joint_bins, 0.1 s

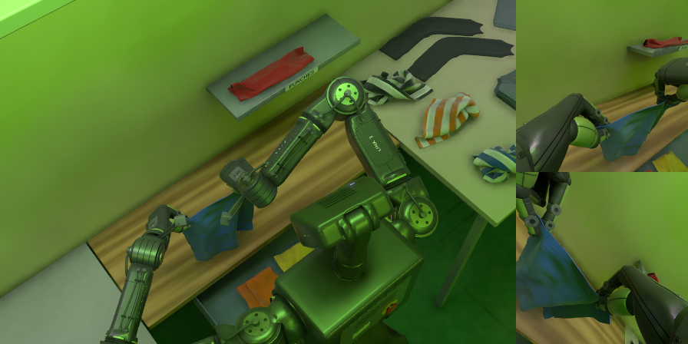R joints 116 11 -100 117 68 -95 93, 426 -2 1063, 16 -28 -95, 98 12 13, 0, tips 13 41 126, 25 47 125, 7 52 126, -10 43 56, -22 42 51. L joints 74 74 -67 126 84 -48 56, 435 167 1054, -4 -57 -82, -99 16 -6, 0, tips 15 -37 125, 24 -48 125, 5 -48 126, -10 -43 56, -22 -41 51. Torso joints 417. Base. Camera -325 439 2433, 46 -31 -83, -62 -79 -5

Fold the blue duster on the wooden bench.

129 127 127 128 128 130 126 0 128 128 128 128 128 128 128 128 128 128 128 128 128 128 128 130 129 129 129 129 123 126 0 128 128 128 128 128 128 128 128 128 128 128 128 128 128 128 128 128 128 128
